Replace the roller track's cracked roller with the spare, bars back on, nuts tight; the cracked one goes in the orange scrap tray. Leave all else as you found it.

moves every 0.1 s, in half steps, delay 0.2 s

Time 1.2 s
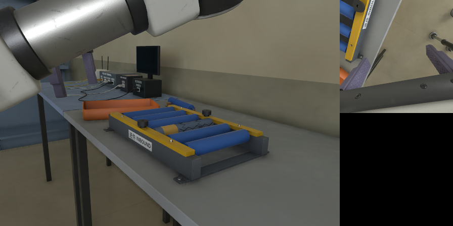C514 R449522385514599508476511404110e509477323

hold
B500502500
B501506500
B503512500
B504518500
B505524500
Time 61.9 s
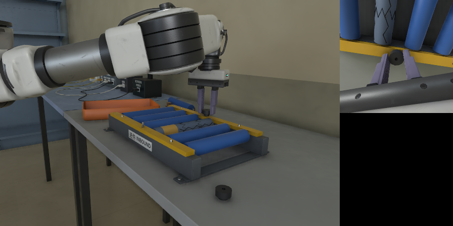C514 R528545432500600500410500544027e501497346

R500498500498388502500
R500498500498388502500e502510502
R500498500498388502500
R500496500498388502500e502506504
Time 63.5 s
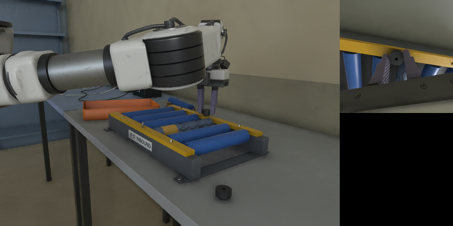C514 R528545432500600500586500450027e502502346

hold
R500498500500500500510
R500500500500506500507
R500502500500544500500
R500502500500586498500e498492498
R500502500500606498500e498486500
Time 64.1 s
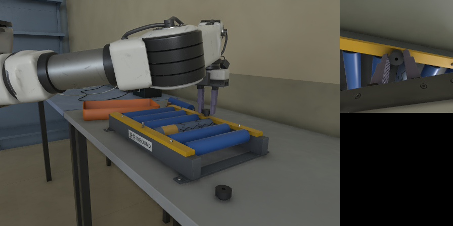C514 R528545432500600500586500449027e502502346

R500500500500612498500e498482502
R500500500500612500500
R500500500502612500500e496486496
R500500500502612498500
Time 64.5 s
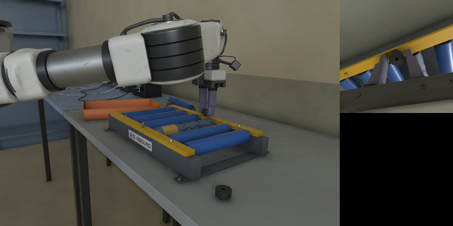C514 R528545432500600500532500405034e502500346

R500498498500612498500e496482500
R500500500500612500500
R500500500500614500500e496482500
R500500500500614498500
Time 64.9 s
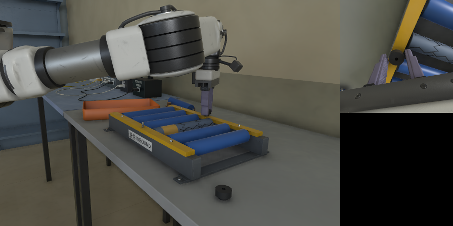C514 R528545432500600500453500412034e501497346

R502498500500612498500e494478499
R500500500502612498500
R500500500502612498500e494478499
R500500498502612500500
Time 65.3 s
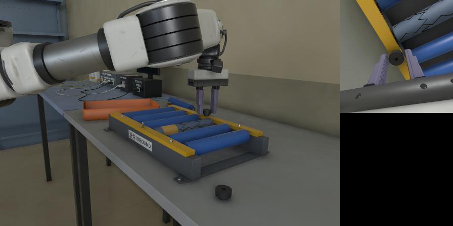C514 R528545432500600500403500474034e500493346

R500498500502612500500e494476501
R500500500500612498500
R500500500500612498500e492474503
R500500500502612500500e498492502
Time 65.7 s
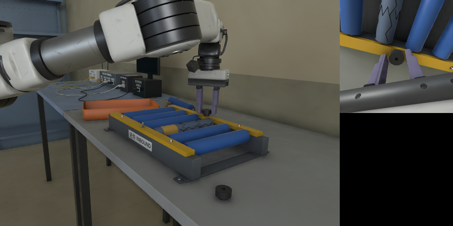C514 R528545432500600500415500553034e499489346

R500500500502612500500e502504500
R500500500500612498500
R500500500500612498500e500500500
R500498500502612498500e502506498
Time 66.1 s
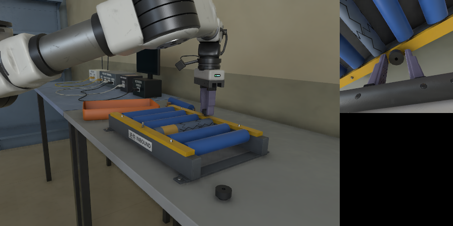C514 R528545432500600500481500598034e498487346

R500500500502612498500
R500500500502612500500
R500500500502614500500e500502500
R500500500500614498500
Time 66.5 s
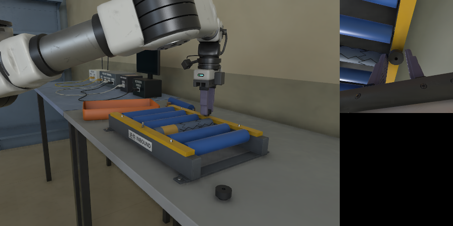C514 R528545432500600500559500581034e498487346

R500500500500604498488
R500498500500568500500
R500500500500520500500
R500502500500460500500e502506498
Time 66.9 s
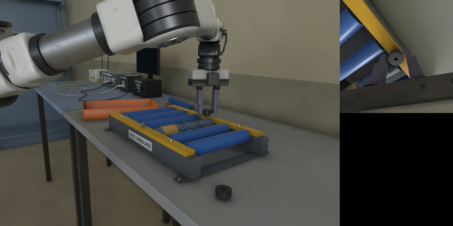C514 R528545432500600500599500514034e498486346

R500500500500414500500
R502500500500392502500e506520497
R500500500500388502500
R500500500498388502500
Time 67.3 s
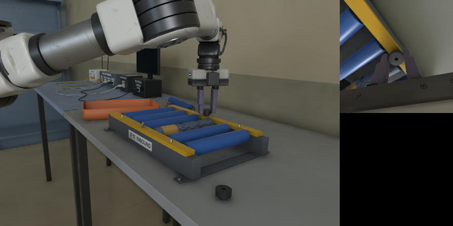C514 R528545432500600500595500532027e498487346

R500500500498388502500e506520503
R502500500498388502500
R502498500498388502500e504516502
R502498500498388502500
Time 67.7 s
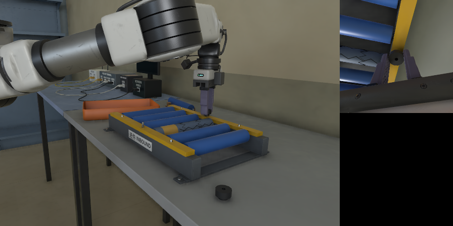C514 R528545432500600500541500591027e500492346

R500498500498388502500e504514502
R500498500498388502500
R500498500498386500500e504512504
R500498500498386500500
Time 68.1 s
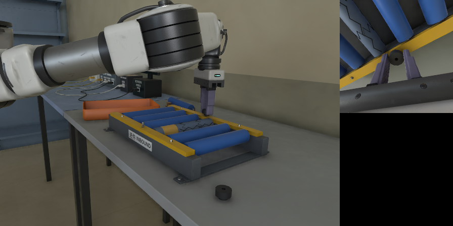C514 R528545432500600501461499592027e501496346

R500498500498388500500e503510506
R500498500498388500500
R500498500498388500500e502508502
R500498500498388500500
